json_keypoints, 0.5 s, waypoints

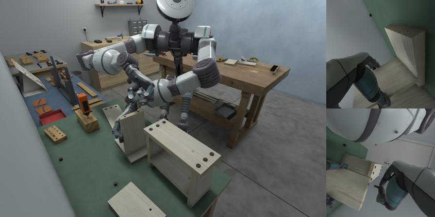R 803 1 288, 92 6 -39, -9 99 -6, 0, tips 24 46 133, 28 68 135, 9 55 81. L 814 -31 124, 62 79 -4, -79 62 1, 106, tips 21 1 154, 29 -126 155, 5 -125 155. Base. Camera 1363 277 646, -81 -24 -53, -28 96 0
{"right": {"points": [692.5, -6.4, 333.9, 803.9, -8.6, 288.2, 802.0, 11.3, 287.0], "thumb": [24.3, 46.3, 133.5], "index": [27.7, 67.8, 135.1], "middle": [9.1, 55.1, 81.2]}, "left": {"points": [739.9, -125.5, 128.6, 764.4, 7.8, 124.3, 863.5, -70.1, 122.9], "thumb": [20.9, 1.2, 153.9], "index": [29.0, -125.9, 154.7], "middle": [5.0, -124.6, 155.0]}, "base": [0.0, 0.0, 0.000]}

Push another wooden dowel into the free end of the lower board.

{"right": {"points": [692.6, -12.2, 317.1, 804.7, -12.3, 273.1, 802.8, 7.7, 273.0], "thumb": [24.5, 49.2, 132.4], "index": [28.4, 64.0, 133.1], "middle": [9.1, 55.7, 81.7]}, "left": {"points": [740.2, -125.5, 127.2, 770.9, 3.1, 123.2, 858.2, -65.9, 121.6], "thumb": [23.2, -42.8, 151.9], "index": [28.1, -101.6, 158.8], "middle": [6.3, -106.3, 155.2]}, "base": [0.1, 0.1, 0.000]}
